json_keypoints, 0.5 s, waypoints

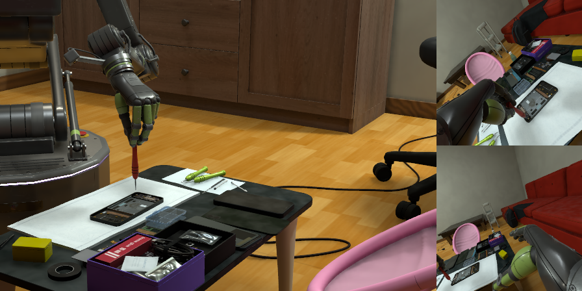R 579 -169 519, 6 86 -50, 97 6 22, 96, tips 15 -12 123, 21 106 124, 4 106 125, -13 107 122, -28 104 102. L 512 258 401, 13 0 -99, -86 -50 -11, 0, tips 13 -41 124, 24 -56 126, 6 -54 125, -11 -43 56, -22 -42 51. Camera 1878 70 796, -93 25 -28, 25 97 2
{"right": {"points": [572.2, -272.9, 579.0, 522.9, -172.8, 506.2, 635.8, -165.6, 532.0], "thumb": [14.9, -12.0, 123.1], "index": [21.1, 105.6, 124.2], "middle": [3.9, 106.3, 125.3], "ring": [-12.5, 106.7, 121.6], "little": [-28.2, 104.3, 102.2]}, "left": {"points": [496.8, 258.1, 520.1, 503.6, 252.7, 400.0, 520.8, 262.6, 402.2], "thumb": [12.7, -40.8, 124.0], "index": [24.4, -55.9, 125.9], "middle": [6.0, -53.8, 124.8], "ring": [-10.6, -43.4, 55.9], "little": [-22.1, -41.8, 51.1]}}

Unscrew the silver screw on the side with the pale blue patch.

{"right": {"points": [572.3, -272.7, 579.0, 523.0, -172.6, 506.1, 635.9, -165.4, 531.9]}, "left": {"points": [505.5, 278.8, 520.0, 504.1, 268.4, 400.0, 522.4, 260.8, 402.1], "thumb": [14.9, -50.0, 121.1], "index": [22.2, -47.7, 122.9], "middle": [5.8, -49.9, 122.7], "ring": [-10.8, -43.6, 55.5], "little": [-21.6, -41.8, 51.1]}}
